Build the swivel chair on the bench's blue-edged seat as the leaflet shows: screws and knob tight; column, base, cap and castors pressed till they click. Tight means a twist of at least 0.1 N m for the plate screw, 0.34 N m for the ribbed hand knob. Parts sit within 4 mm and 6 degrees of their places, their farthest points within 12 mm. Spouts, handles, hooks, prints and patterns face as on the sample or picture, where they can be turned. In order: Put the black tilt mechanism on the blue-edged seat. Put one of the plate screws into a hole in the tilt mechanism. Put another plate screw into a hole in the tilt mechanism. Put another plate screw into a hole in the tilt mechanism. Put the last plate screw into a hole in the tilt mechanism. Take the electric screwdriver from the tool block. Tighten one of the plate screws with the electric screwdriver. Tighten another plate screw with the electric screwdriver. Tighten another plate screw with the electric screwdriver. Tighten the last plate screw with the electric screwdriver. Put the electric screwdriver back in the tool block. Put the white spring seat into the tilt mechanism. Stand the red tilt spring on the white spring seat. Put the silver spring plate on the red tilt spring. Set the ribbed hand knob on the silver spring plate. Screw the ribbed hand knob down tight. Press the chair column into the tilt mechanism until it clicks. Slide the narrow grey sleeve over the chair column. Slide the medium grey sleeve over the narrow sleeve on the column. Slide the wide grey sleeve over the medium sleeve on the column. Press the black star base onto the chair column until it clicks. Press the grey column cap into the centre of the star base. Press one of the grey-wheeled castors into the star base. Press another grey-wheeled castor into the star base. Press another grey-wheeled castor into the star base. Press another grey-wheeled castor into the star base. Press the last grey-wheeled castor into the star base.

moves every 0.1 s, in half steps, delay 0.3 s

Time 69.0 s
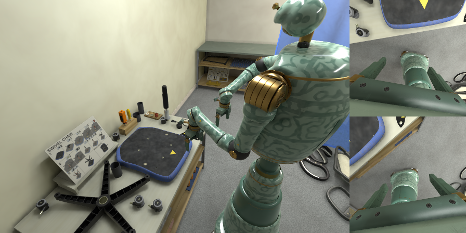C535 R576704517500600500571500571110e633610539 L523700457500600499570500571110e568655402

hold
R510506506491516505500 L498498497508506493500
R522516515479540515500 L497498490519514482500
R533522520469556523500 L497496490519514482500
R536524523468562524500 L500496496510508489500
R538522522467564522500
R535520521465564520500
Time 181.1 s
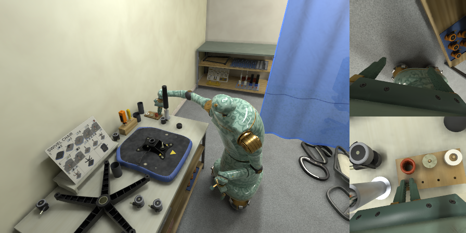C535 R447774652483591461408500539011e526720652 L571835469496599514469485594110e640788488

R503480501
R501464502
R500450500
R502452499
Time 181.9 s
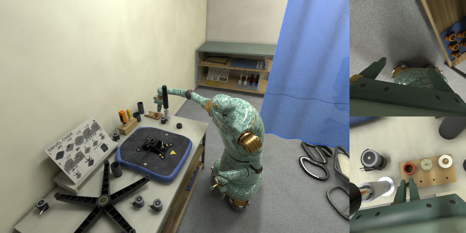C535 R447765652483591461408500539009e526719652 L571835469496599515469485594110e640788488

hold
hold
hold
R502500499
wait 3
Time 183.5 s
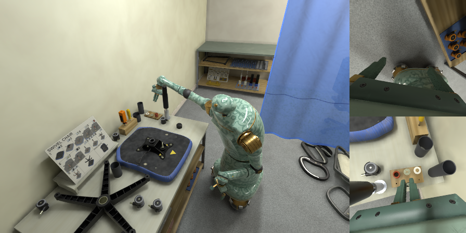C535 R438734658462586467412477541009e520713648 L571835469496599514469485594110e640788488

R488388433511500515500
R494408411511498507500
R498430397512496500500
R498456383510494497500
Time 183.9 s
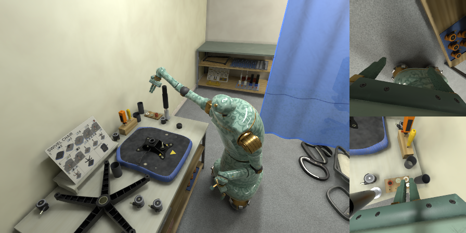C535 R432707652449581472417462540009e513704641 L571835469496599514469485594110e640788488

R499482375508492493500
R496510375506490490500
R493532374502488487500
R492554380498488485500
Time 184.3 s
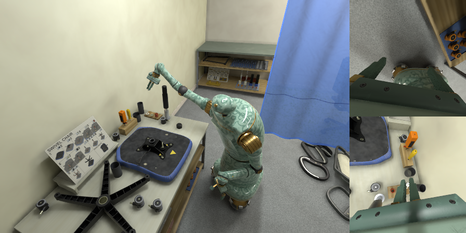C535 R431692631448582478417456535009e509699635 L571835469496599514469485594110e640788488

R493566386497486483500
R496576391496486481500
R498584394494486482500
R500588401493488483500
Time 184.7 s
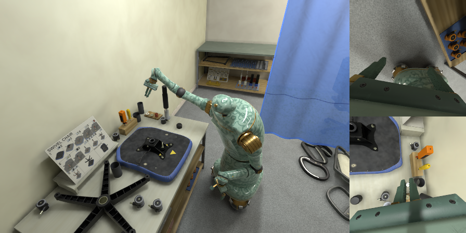C535 R430698605456587477411463527009e504701629 L571835469496599514469485594110e640788488

R502590404492488482500
R505592406492488482500
R506594408492488482500
R508594412490488483500
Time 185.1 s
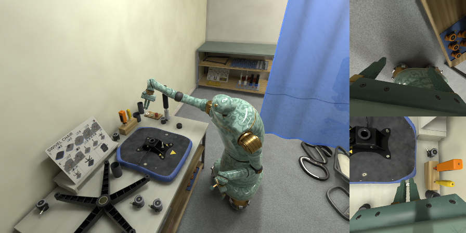C535 R430715582470591471405475519009e499708623 L571835469496599514469485594110e640788488

R511594412490488483500
R514596413491490484500
R515588419492490486500
R511556447495494491500
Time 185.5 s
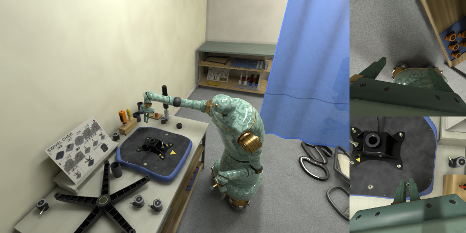C535 R431735562486592464401489512009e495718615 L571835469496599514469485594110e640788488

R503518482496498498500
hold
R501496502
hold
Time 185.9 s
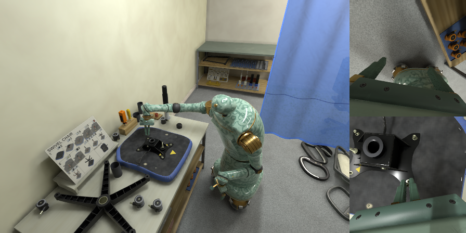C535 R434753546498591459400500506009e493726606 L571835469496599515469485594110e640788488

hold
R501496502
hold
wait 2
R502508499501500506500
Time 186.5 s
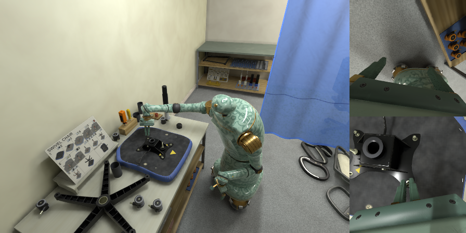C535 R434753546497590457400500506009e493727607 L571835469496599515469485594110e640788488

R502516496503500512500
R502520496502500511500
R502516499500500507500
hold
R502502499
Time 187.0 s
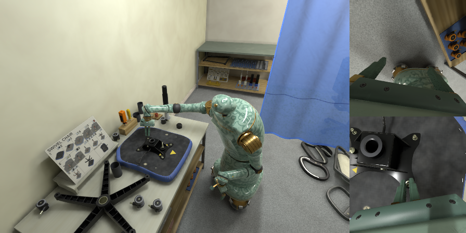C535 R434755546494591458400496506009e494728608 L571835469496599515469485594110e640788488

hold
hold
hold
hold
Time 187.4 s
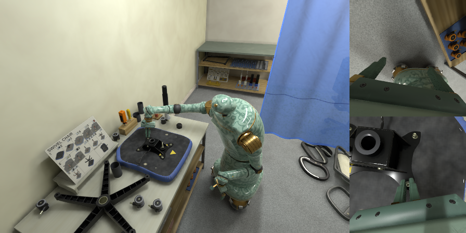C535 R434757546491590458400492506009e494730609 L571835469496599515469485594110e640788488

R501500502
R501504502
R501506502
R502508499
R502508499
R500508500
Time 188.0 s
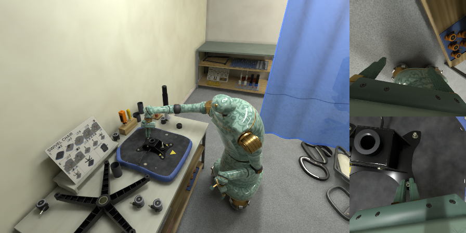C535 R434758546491590458400493506009e495731610 L571835469496599515469485594110e640788488

hold
hold
R503500501
hold
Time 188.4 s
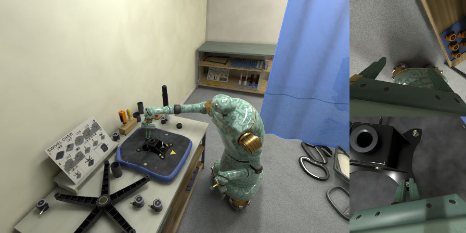C535 R434760546491590458400492506009e495732610 L571835469496599515469485594110e640788488

hold
hold
hold
hold
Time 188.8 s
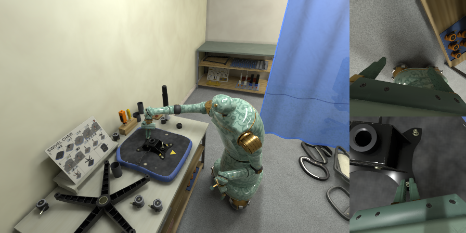C535 R434760546491590458400492506009e495732610 L571835469496599515469485594110e640788488

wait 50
R500498500500500500509
hold
hold
hold
R502488503
R503466510
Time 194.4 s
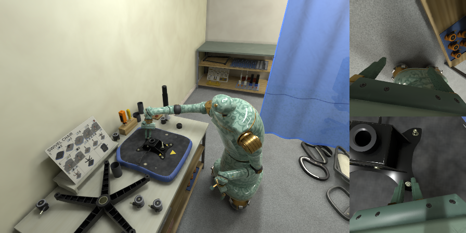C535 R434760546491590458400493506018e495732610 L571835469496599515469485594110e640788488

R502438520502502503500
R500416528504506507500
R495424531506512515500
R489462525509522527500
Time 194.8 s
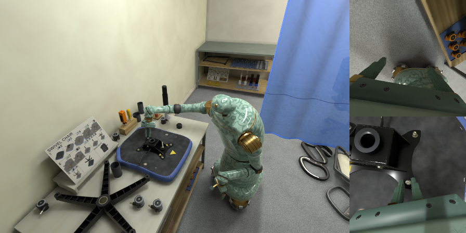C535 R434756547491590458400492506018e495731610 L571835469496599515469485594110e640788488

R487498521512530537540
R487510521512532540540
R486510524512534540538
R487508526511534538500
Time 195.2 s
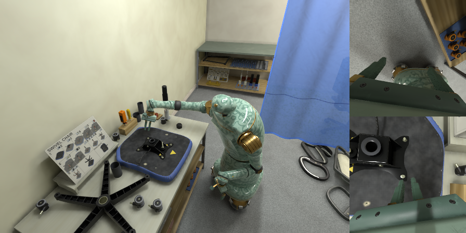C535 R432744553472590465404477517018e496725615 L571835469496599515469485594110e640788488

R490508527509534539500
R495506531509536539500e515510521
R498506532509538539500
R500504532506538538500
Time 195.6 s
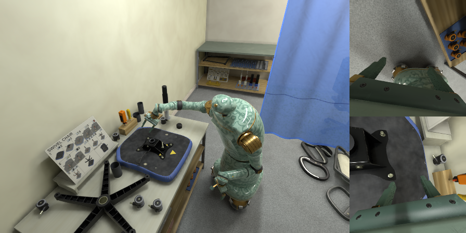C535 R429746558441579483422449536066e500729622 L571835469496599515469485594110e640788488

R502502527505530532500
hold
R502498503500504504500
hold
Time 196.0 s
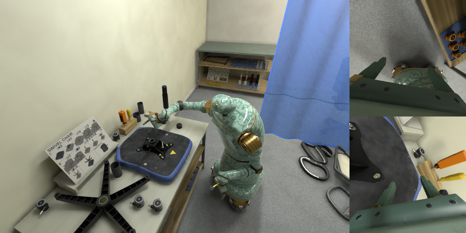C535 R429748564420559506451429550066e502732625 L571835469496599515469485594110e640788488

hold
R500496500 L500498500
R500490500 L500492500
R501482502e504496495 L500484500e498490501
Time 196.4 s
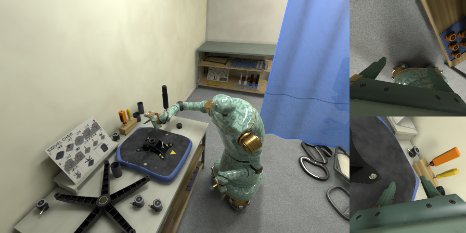C535 R429748565417555509456426552066e502733625 L571835469496599515469485594110e640788488

R503474501501500502500e509490495 L500476500e500480500
R503466501e510480494 L500470500e500472500
R503462501e512474493 L500464500498500501500e501468502
R503454501498500501500e512468493 L499456498e499464503
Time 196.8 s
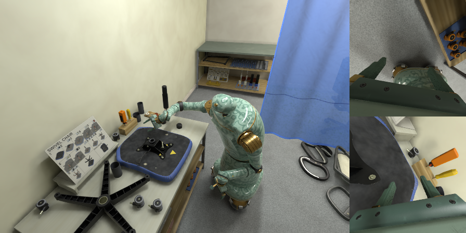C535 R429745565417556509456426552066e503733625 L571832469496599515469485594110e639787489

R503448501e512464493 L500450500e497464506
R503444501e510462489 L500446500e493464511
R502448499e510462489 L500448500e493464509
R501454502e512460493 L500454500501500502500e498462504
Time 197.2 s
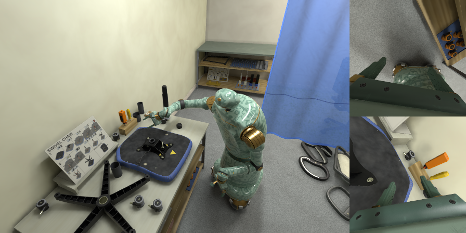C535 R429736566417555509457426552066e505727624 L571824469495599514469485594110e639781489

R501458502e512460493 L502460499e501462502
R501456502e512462493 L502458499e499462503
R502456499e511462491 L500456500e497462502
R502458499e512460493 L501458502e498462501
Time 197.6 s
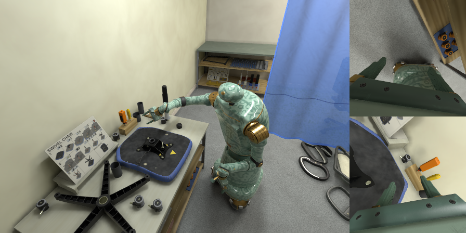C535 R429726566417555509457426552066e508719622 L570813469494599514469485594110e638773490

R503460501e513460495 L501462502e500462500
R502458499e512460493 L500458500e498462501
R500458500e512460493 L500458500e498460501
R501454502e512458493 L502456499e499460503
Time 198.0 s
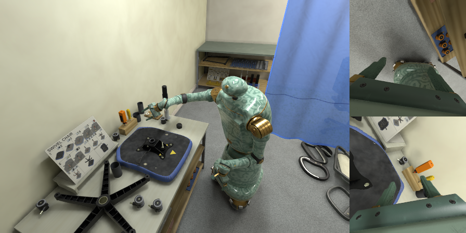C535 R429717566417555509457426552066e510710620 L571805469494599514469485594110e638765491

R503456501e512460493 L503456501e498460501
R502458499e512460493 L500458500e498460501
R500460500e512460493 L500460500e500460500
R500460500e512460493 L502460499e500460500
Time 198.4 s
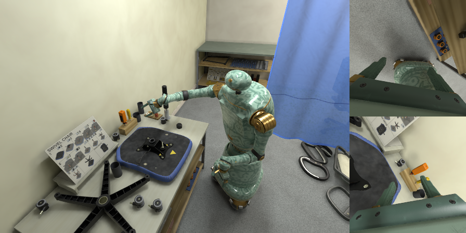C535 R429707566417555509457426552066e513702618 L571796469494599514469485594110e638756491

R503460501e512460493 L503460501e500460500
R503460501e512460493 L501460502e500460500
R500460500e511460491 L500460500e499460498
R500456500e511458491 L500458500e497460499
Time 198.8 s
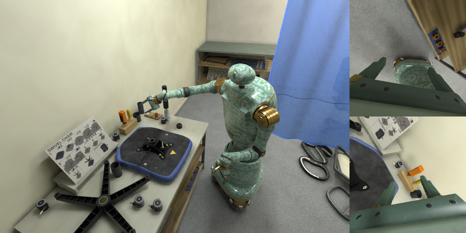C535 R429699566417555509457426552066e515693617 L571787469494599514469485594110e638748491

R502458499e511458491 L502458499e500458500
R502458499e511458491 L503456501e500458500
R500460500e511460491 L502458499e499458498
R501460502e511460491 L500460500499500498500e499458498
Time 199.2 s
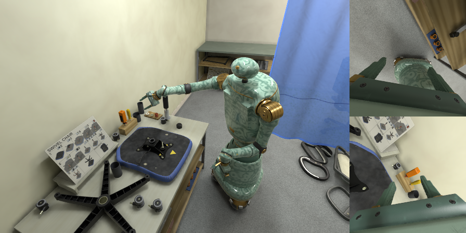C535 R429690566417555509457426552066e518684615 L570778469494599514469485594110e638739491

R502458499e511458491 L500460500e499456498
R502456499e511456491 L501456502e500456500
R501458502e511456491 L503458501e502458499
R500458500e510458489 L500458500e501458497
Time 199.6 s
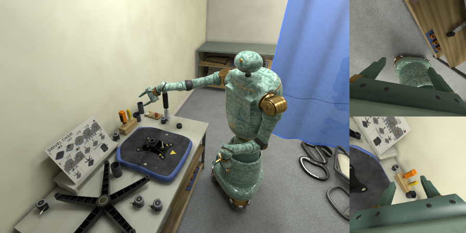C535 R429682565417555509457426552066e520675613 L571770469495599514469485594110e638730491

R500460500e510458489 L500458500e501458497
R500460500e510458489 L500458500e499456498
R502460499e510458489 L502458499e502456499
R501460502502500499500e510460489 L502458499e501456497
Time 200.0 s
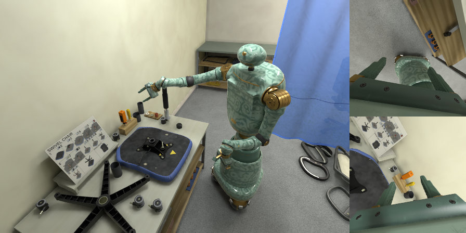C535 R429673565417555509457426552066e522666611 L571761469495599514469485594110e638721491

R500462500e509462488 L501462502502500499500e502458496
R502468499e510464489 L501468502e503458494
R500476500e509472492 L500474500e504464495
R500484500e507484491 L502482499e503476498
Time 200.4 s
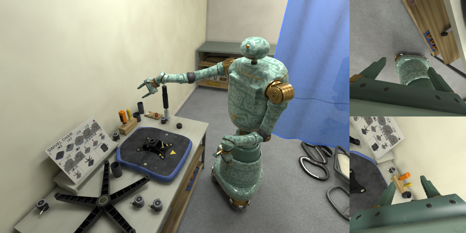C535 R429665566417555509457426552066e524657609 L571752469495599514469485594110e638712491

R500492500e505498493 Le500490500
Re501504495 L500496500
hold
hold
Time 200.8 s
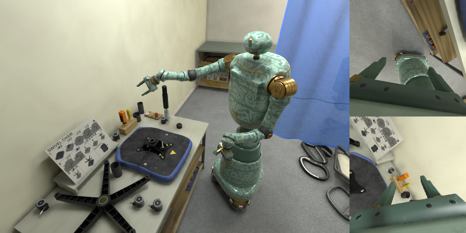C535 R429661565417555509456426551066e526651606 L571747469496599515469485594110e639704490

hold
hold
B499499501
B497497503
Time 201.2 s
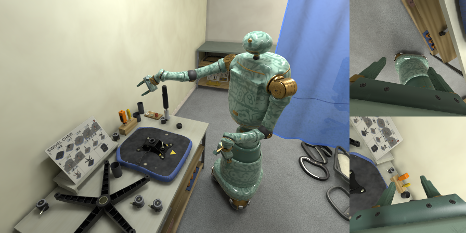C535 R429661565417555509456426551066e527652606 L571747469496599515469485594110e639704490

B492494506
B488490509
B484485512
B480482515
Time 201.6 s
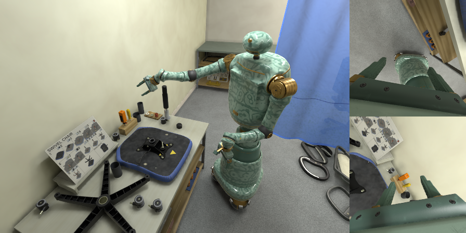C535 R429661565417555509456426551066e527652606 L572747470496599515469485594110e639704490

B476479519
B473476522
B470473524
B467470526
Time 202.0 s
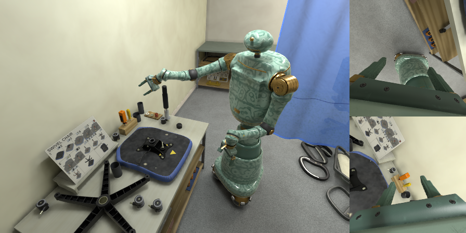C535 R433661566417555506454426549066e529652610 L579747477495599515465485592110e645704498

B465468527
B463466529
B461465530
B460464531
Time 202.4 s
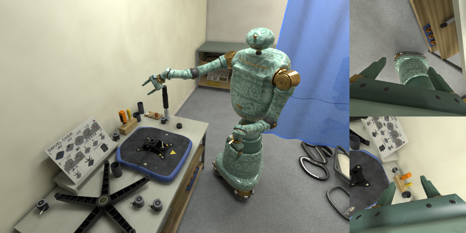C535 R440661567417555500451426546066e532652618 L592747489494599514458485590110e656704514

B460463532
B460463532
L500500500 B460463532
B461465531
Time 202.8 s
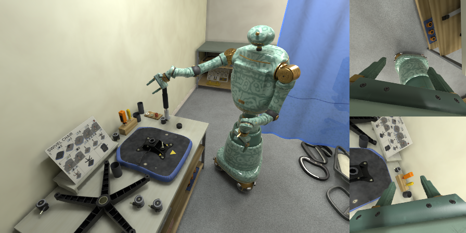C535 R448660570417555492447426541066e535652628 L607747506493599513450485585110e668704537

B462466530
B464468528
B466469527
R500500500 B469472524
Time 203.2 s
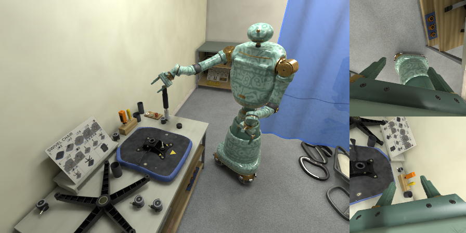C535 R457660573418555484443426536066e537652639 L621747524491599513443485580110e678704561

B472474522
B475477520
B478480518
B482484514
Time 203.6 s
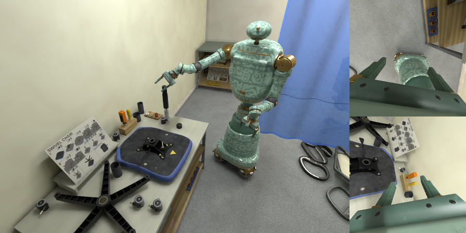C535 R463661577420555478441426532066e539652649 L631747540490599512437485576110e685704582

B486488510
B490492507
B494496504
B498498502
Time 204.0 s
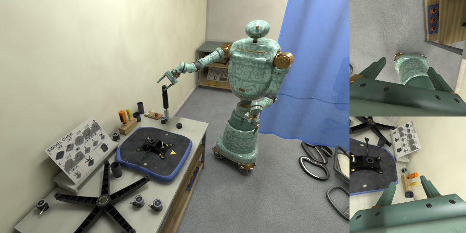C535 R467660579421555474439426529066e539652656 L636747551490599511433485573110e689704596

B500496503
B501491505
B501485508
B501480510
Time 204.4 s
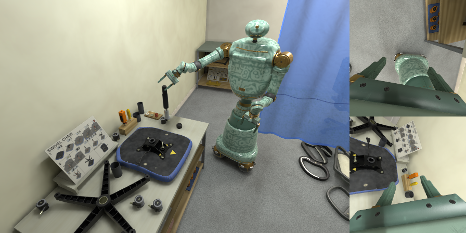C535 R468660579421555473439426528066e539652658 L638747553490599511432485572110e690704601

B500476513
B501471516
B501466519
B501462521
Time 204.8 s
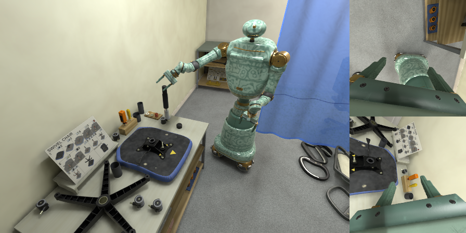C535 R465661579422555471438426526066e535652659 L635747557489599511430485570110e687704605

B502459523
B502455524
B502451526
B502448529
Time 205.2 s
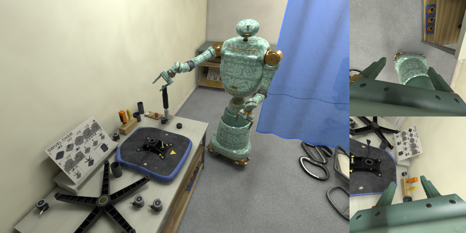C535 R458661577424555467437426523066e524652661 L629747565489599511426485566110e678704615

B503446530
B503444531
B503441532
B503440533
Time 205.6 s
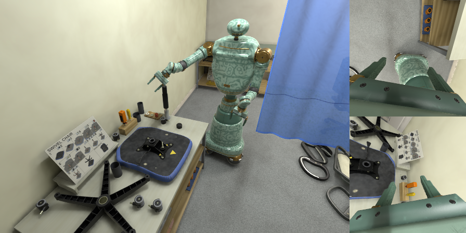C535 R448661574427555460435426518066e508652663 L619747576488599510421485560110e665704629

B503439533
B503439534
B503438534
B503439534
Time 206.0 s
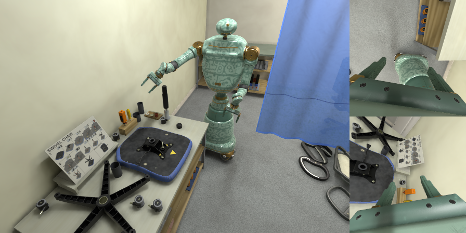C535 R437661570431555454434426511066e488652663 L607747588487599508416485552110e648704645

B503439533
B503441532
B503442532
B503444531
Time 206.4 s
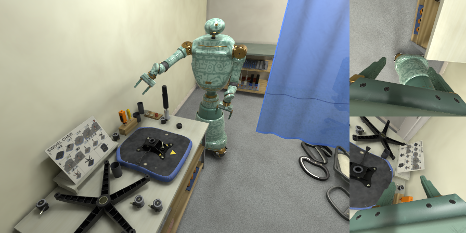C535 R426661564436555447433426504066e467652662 L593747599486599507411485543110e628704660

B503446530
B502449528
B502452526
B502456524
